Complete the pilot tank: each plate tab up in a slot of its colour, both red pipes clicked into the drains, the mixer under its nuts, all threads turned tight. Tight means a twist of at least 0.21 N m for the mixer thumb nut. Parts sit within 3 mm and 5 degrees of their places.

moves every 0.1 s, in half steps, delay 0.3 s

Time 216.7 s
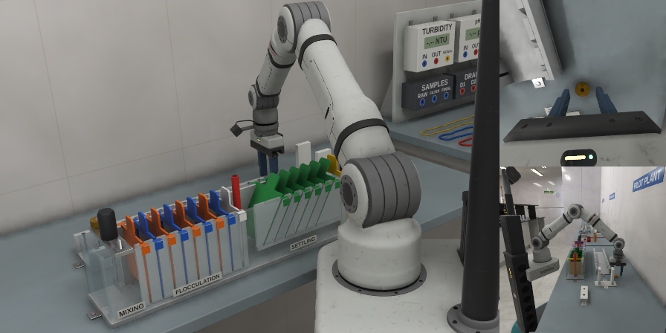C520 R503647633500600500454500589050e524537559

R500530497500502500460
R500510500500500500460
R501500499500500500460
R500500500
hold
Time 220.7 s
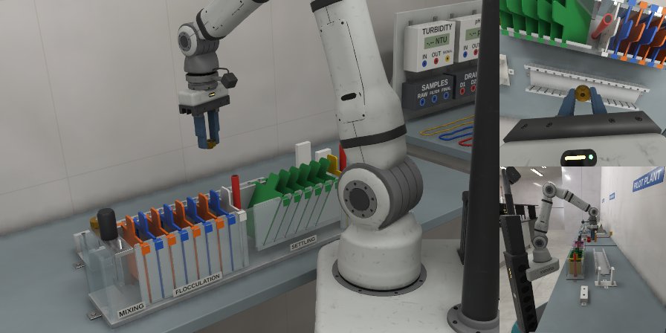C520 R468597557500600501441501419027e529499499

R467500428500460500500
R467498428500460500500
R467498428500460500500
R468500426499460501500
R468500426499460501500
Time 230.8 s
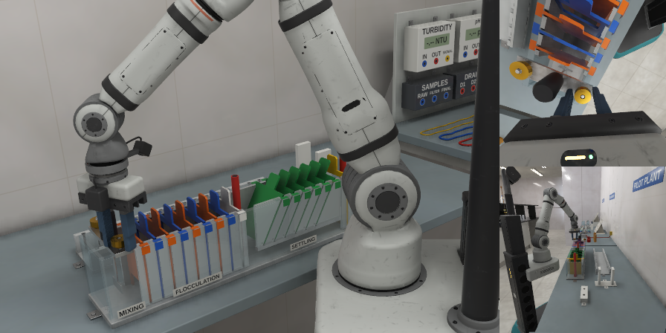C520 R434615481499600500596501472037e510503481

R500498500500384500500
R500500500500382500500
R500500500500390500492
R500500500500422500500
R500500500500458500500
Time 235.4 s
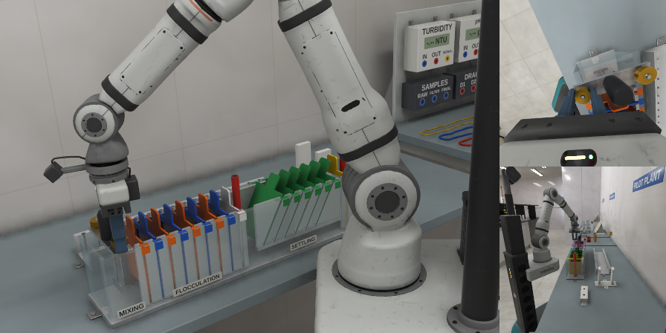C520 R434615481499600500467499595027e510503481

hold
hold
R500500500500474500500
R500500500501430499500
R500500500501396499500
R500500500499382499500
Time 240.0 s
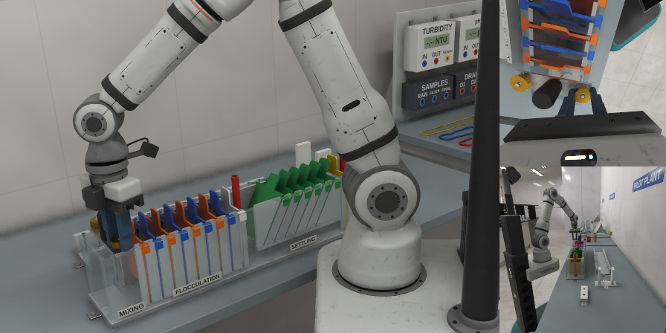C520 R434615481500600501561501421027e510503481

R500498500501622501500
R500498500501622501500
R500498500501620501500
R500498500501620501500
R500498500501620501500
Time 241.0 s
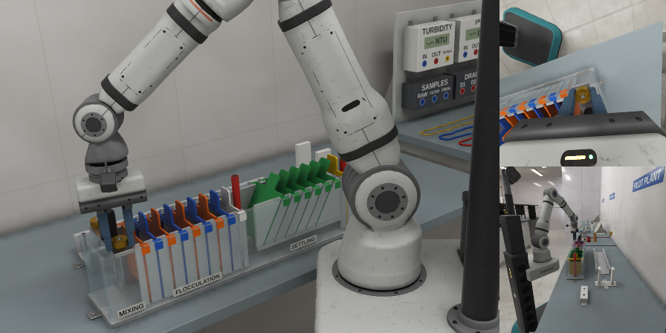C520 R434615481500600501401500486027e510503481

R500498500501620501500
R500498500501620501500
R500498500501596501500
R500498500501552501500
hold
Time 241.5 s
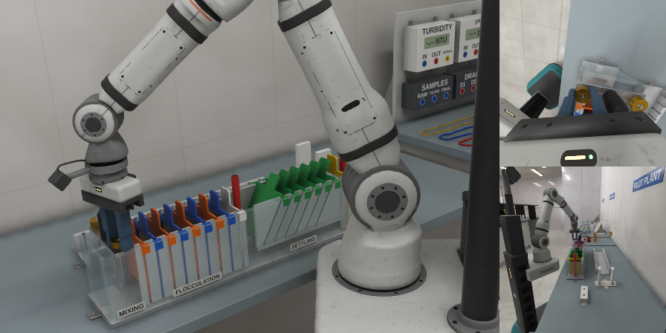C520 R434615481500600500438499579027e510503481

hold
hold
R500498500501500501510
hold
hold
R500498500
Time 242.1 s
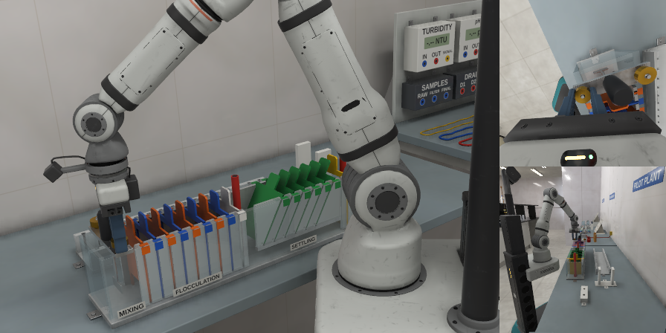C520 R434615481500600500467500595027e510503481

R500500500500474500500
R500500500500430500500
R500500500500394500500
R500500500501382499500
R500498500501380499500
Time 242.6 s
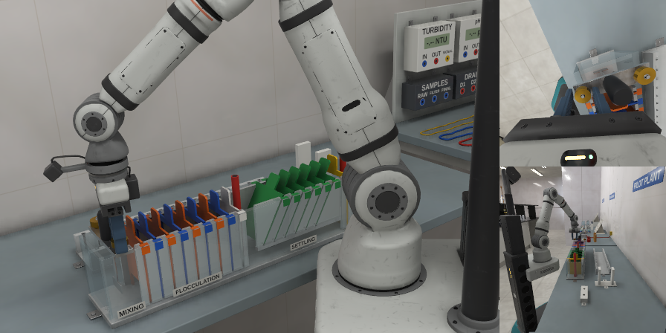C520 R434615481499600501457499590037e510503481

R500500500500380500500
R501500501499380499500
R501500501500380497500
R500498500501380499500
R500500500500380500500
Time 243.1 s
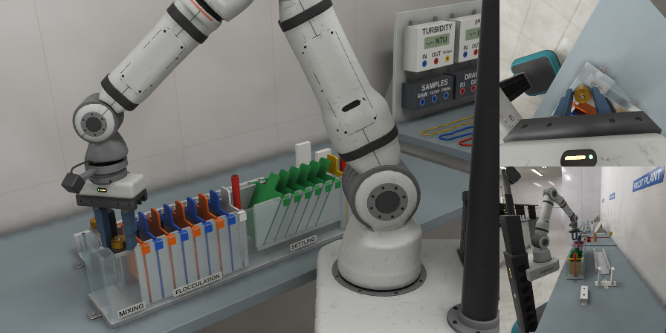C520 R434615481499600501401499510037e510503481

R501500499500380500500
R500500500499380499500
R500498500500380500500
R500500500500380500500
R500500500501380499500
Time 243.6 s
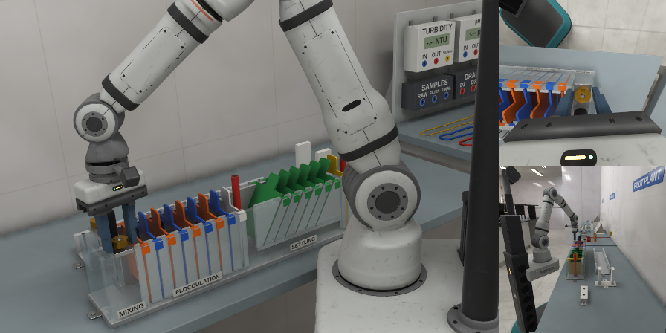C520 R434615481499600501441500419037e510503481

R500500500501380499500
R500500500501380499500
R501498501500380500500
R500500500499380499500
R500500500499380499500
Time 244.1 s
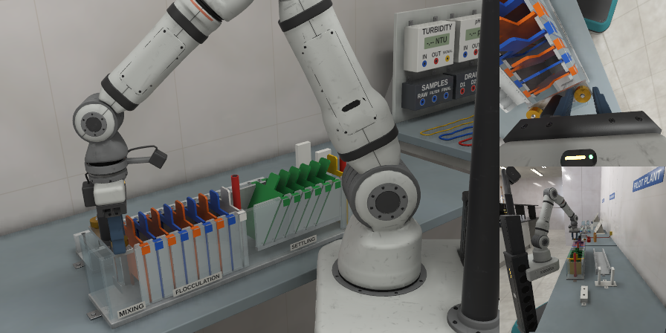C520 R434615481499600501541501409037e510503481

R500500500500380500500
R500498500500380500500
R500498500500380500500
R500500500500380500500
R500500500500380500500
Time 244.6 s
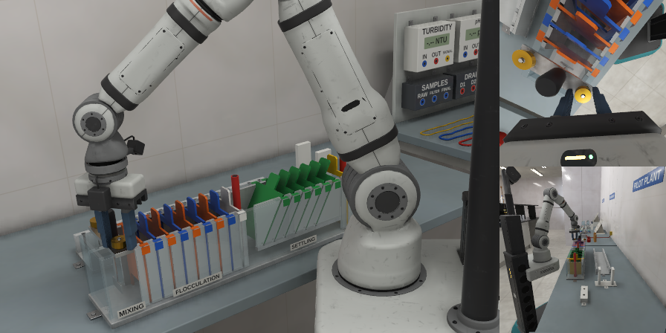C520 R434615481499600500599501489037e510503481

R500500500500380500500
R500500500500402500492
R500500500500438500500
R501500499500476500492
R500500500500502500492
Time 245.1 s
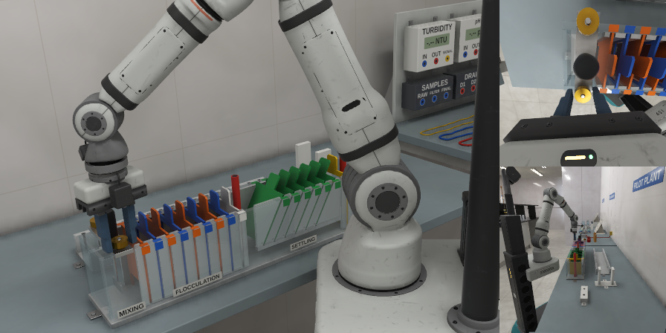C520 R434615481499600501560500580037e510503481

R500500500500536500500
R500500500500578500500
R500500500501608501492
R500500500501620501500
R500500500501620501500
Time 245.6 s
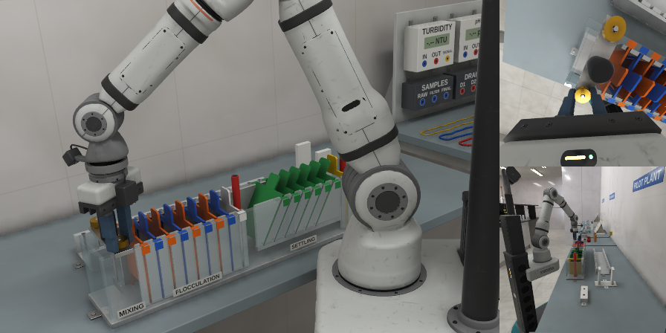C520 R434615481499600501558500581027e510503481

R500498500500620500500
R500498500501620501500
R500498500501620501500
R500498500500620503500
R499498499500620503500
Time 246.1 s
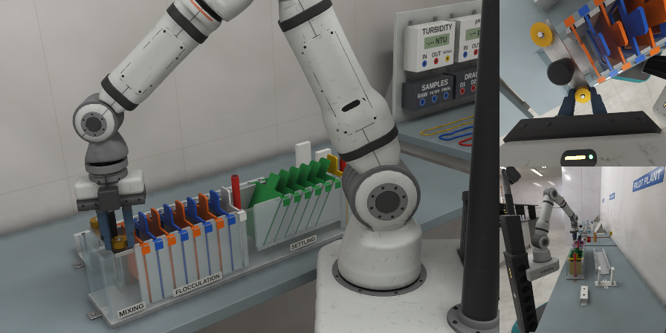C520 R434615481500600501600500492027e510503481

R499498499501620501500
R500498500501620501500
R500498500501620501500
R500498500501620501500
R500498500501620501500
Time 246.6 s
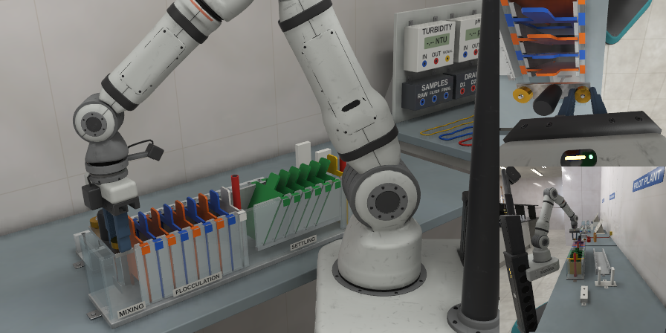C520 R434615481500600501543501410027e510503481

R500498500501620501500
R500498500501620501500
R500498500501620501500
R500498500501620501500
R500498500501620501500
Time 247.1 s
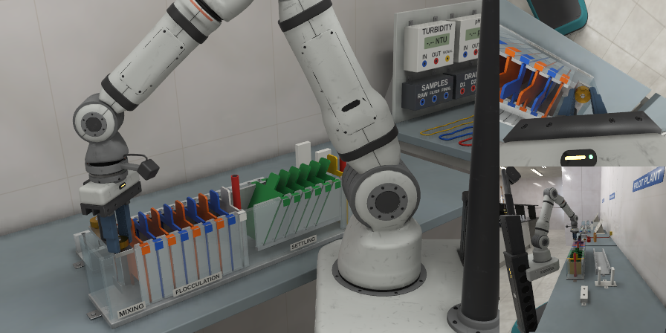C520 R434615481500600501444500417027e510503481

R500498500501622501500
R500498500501622501500
R500498500501620501500
R500498500501620501500
R500498500501620501500
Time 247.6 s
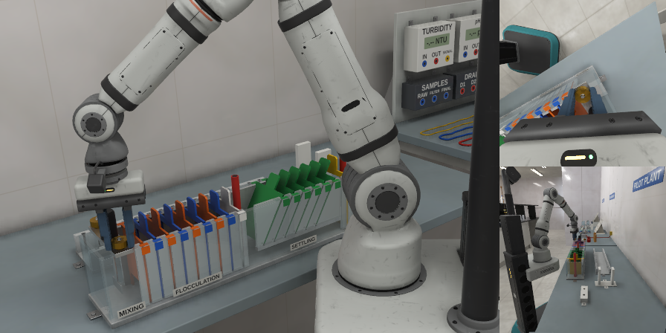C520 R434615481500600501400500507027e510503481

R500498500501620501500
R500498500501594501500
R500498500501550501500
R500498500501516501500
hold
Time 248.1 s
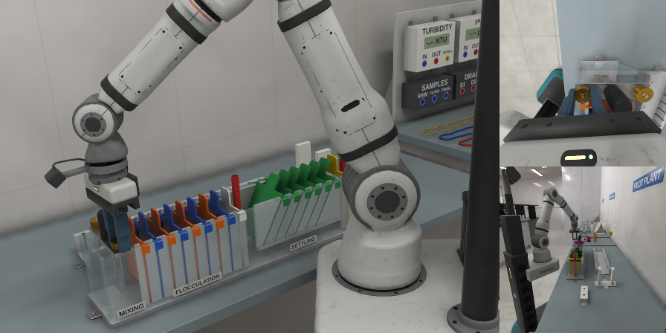C520 R434615481500600500455500589027e510503481

hold
R500498500501500501510
hold
hold
R500498500
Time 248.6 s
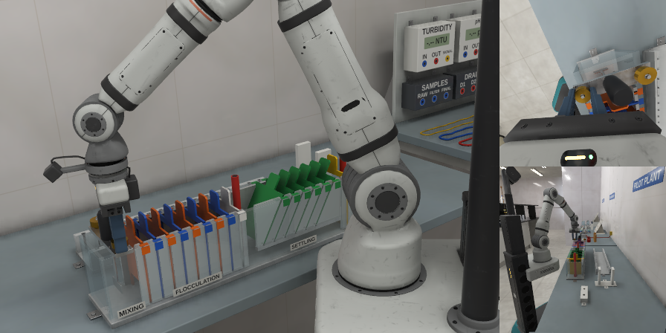C520 R434615481500600500467500594027e510503481

R500500500500492500500
R500500500500454500500
R500500500500410500500
R500500500501386499500
R500498500501380499500
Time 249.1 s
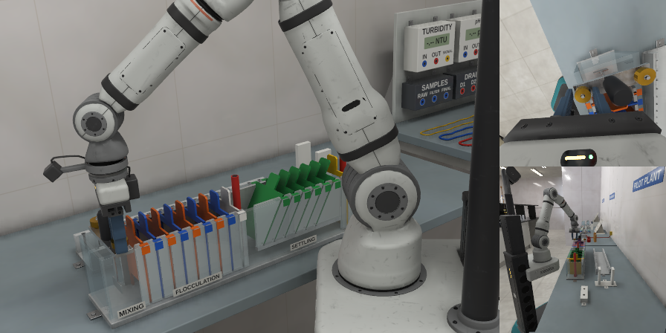C520 R434615481499600501457499590037e510503481

R500500500500380500500
R501500501500380500500
R501500501499380499500
R500498500500380497500
R500500500500380500500
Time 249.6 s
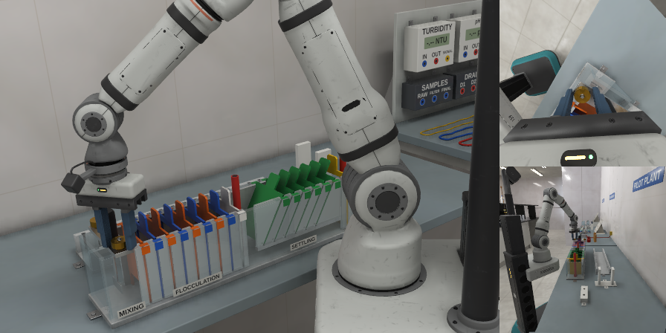C520 R434615481499600501401499510037e510503481

R501500499500380500500
R501500499500380500500
R500498500501380499500
R500500500501380499500
R500498500500380500500
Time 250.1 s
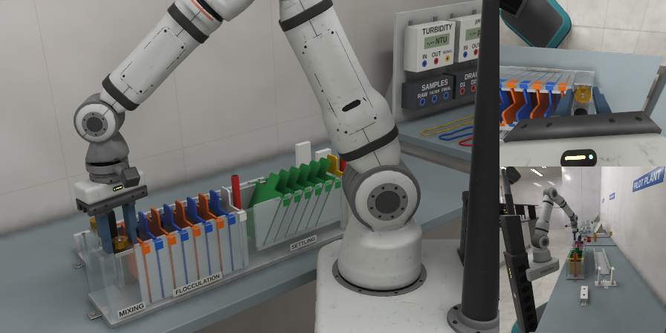C520 R434615481499600501441500419037e510503481

R500500500499380499500
R500500500500380497500
R500500500501380499500
R500500500500380500500
R501500501500380500500
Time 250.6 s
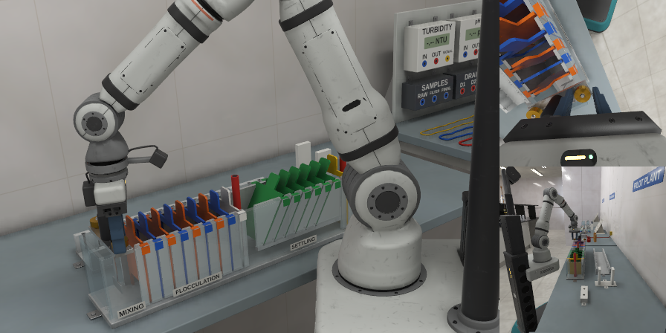C520 R434615481499600501540501409037e510503481

R500500500500380500500
R500500500500380500500
R500498500500380500500
R500498500500380500500
R500500500501380499500
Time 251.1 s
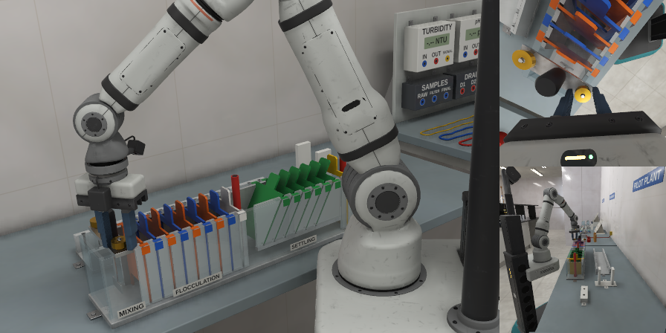C520 R434615481499600501599501489037e510503481

R500500500501380499500
R500500500500386500492
R500500500500418500500
R501500501500458500500
R500500500500492500492
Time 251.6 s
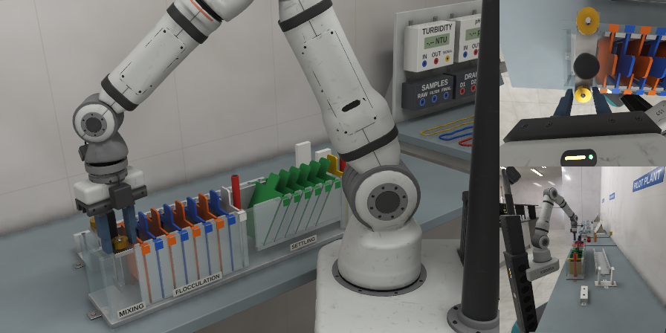C520 R434615481499600501560500580037e510503481

R500498500500516500500
R500498500500554500500
R500498500500590500500
R500498500500610500492
R500498500499614501500
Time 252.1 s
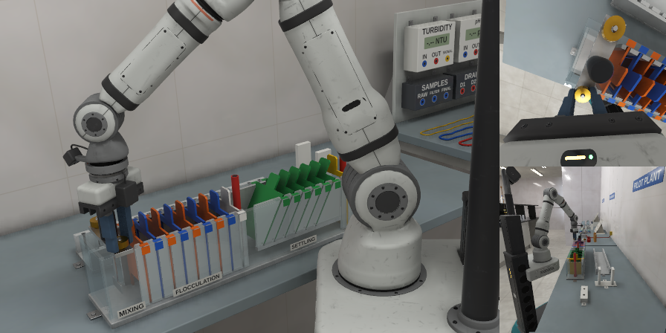C520 R434615481499600501558500582027e510503481

R500498500499614501500
R500498500501614501500
R500498500501614501500
R500498500501614501500
R500498500500612503500
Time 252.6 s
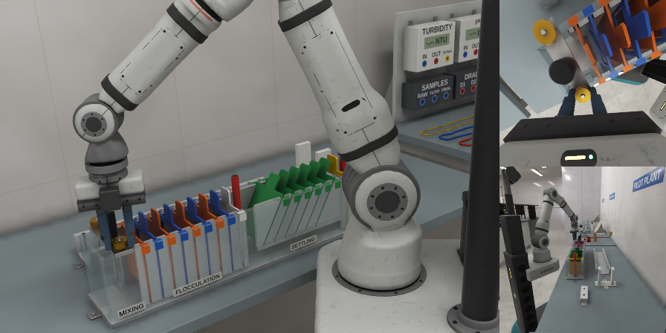C520 R434615481500600501600500498027e510503481

R500498500500612503500
R500498500501614501500
R500498500501614501500
R500498500501614501500
R500498500501614501500
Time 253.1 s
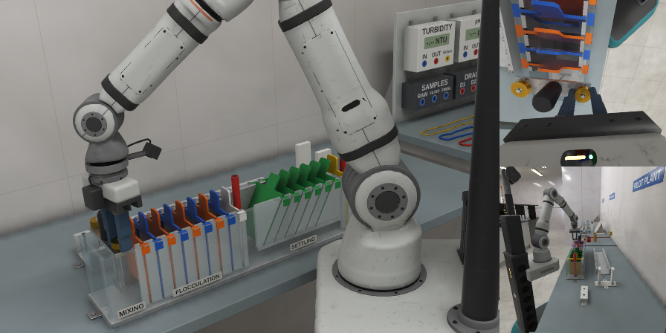C520 R434615481499600501554501416027e510503481

R500498500501614501500
R500498500501614501500
R500498500501612501500
R500498500501612501500
R500498500500614500500
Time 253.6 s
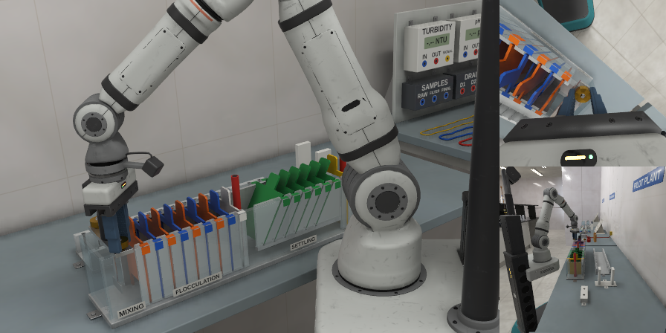C520 R434615481499600501459500409027e510503481

R500498500500614500500
R500498500501614501500
R500498500501614501500
R500498500501614501500
R500498500500614503500
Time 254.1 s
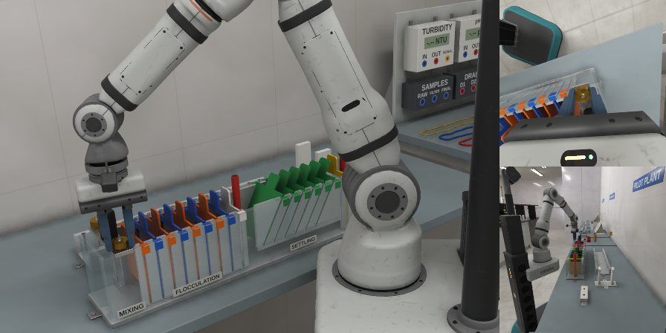C520 R434615481500600501401500484027e510503481

R500498500500614503500
R500498500501608501500
R500498500500572500500
R500498500500532500492
R500498500
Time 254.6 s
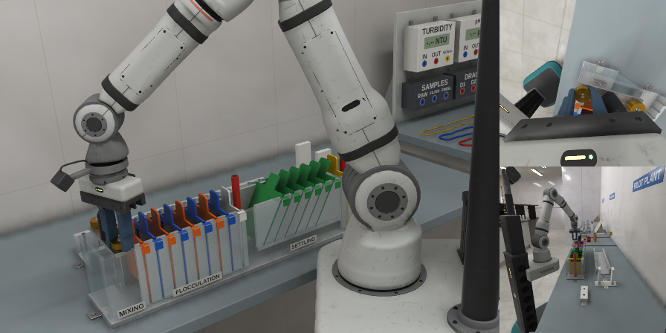C520 R434615481499600501430499571030e510503481

R500498500501502501492
hold
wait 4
R500498500500536500500
R500498500500566500500
R500498500500556500500
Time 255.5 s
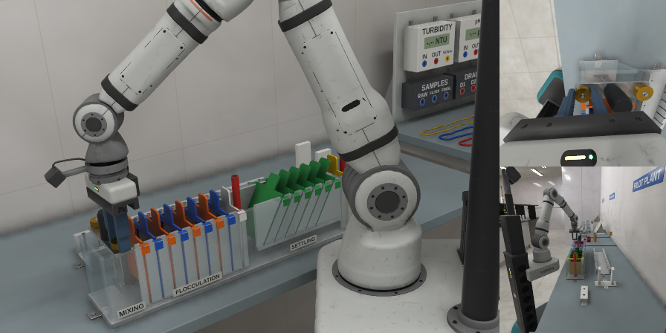C520 R434615481499600501440499580029e510503481

hold
R500500500501504501500
hold
R500500500500500500492
R500500500500500500510
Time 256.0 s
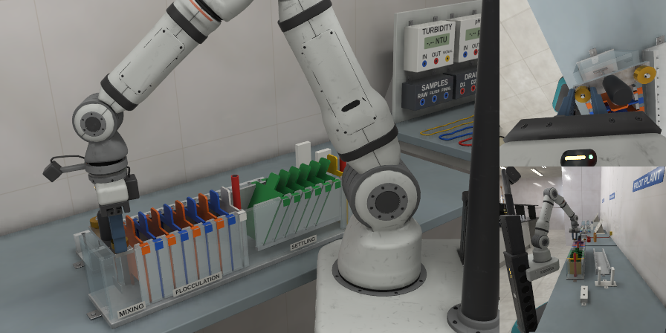C520 R434615481499600501469499595028e510503481

hold
hold
hold
R500488500
R501466499
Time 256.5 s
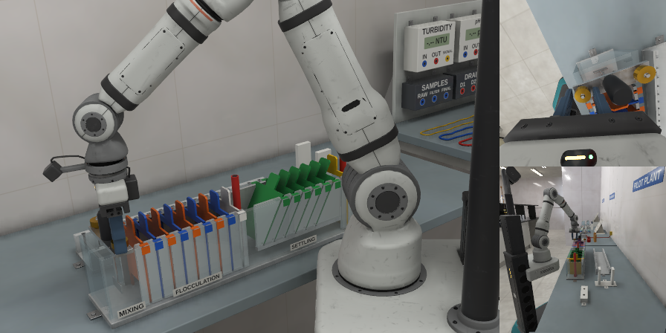C520 R434615481499600501469499595038e510503481

R504438496
R508410490
R514398477500498500522
R526398460
R532414452
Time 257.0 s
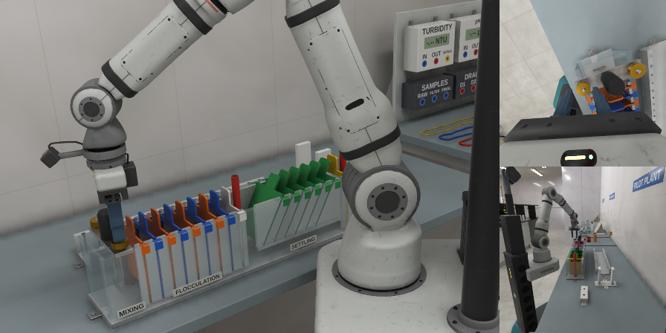C520 R435604480499600501469499595038e516501481

R527430459
R517454474
R508478488
hold
hold
